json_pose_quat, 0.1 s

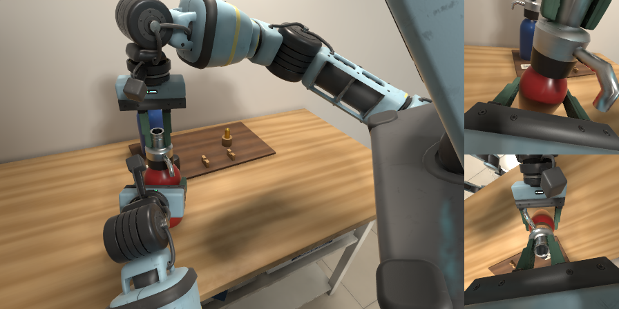R 580 -61 226, 0 1 -100, 81 59 0, 25. L 581 -61 111, 41 -84 -36, -90 -44 0, 78. Base. Camera 297 292 504, 28 -77 -58, -92 -38 6
{"right": {"position": [0.580, -0.061, 0.226], "rotation": [0.004, -0.454, -0.891, -0.003], "gripper": 0.025}, "left": {"position": [0.581, -0.061, 0.111], "rotation": [0.300, 0.700, -0.438, 0.478], "gripper": 0.078}, "base": [0.000, 0.000, 0.000]}

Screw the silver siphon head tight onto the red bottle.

{"right": {"position": [0.579, -0.061, 0.226], "rotation": [0.004, -0.663, -0.749, 0.000], "gripper": 0.017}, "left": {"position": [0.581, -0.061, 0.112], "rotation": [0.301, 0.699, -0.437, 0.480], "gripper": 0.069}}
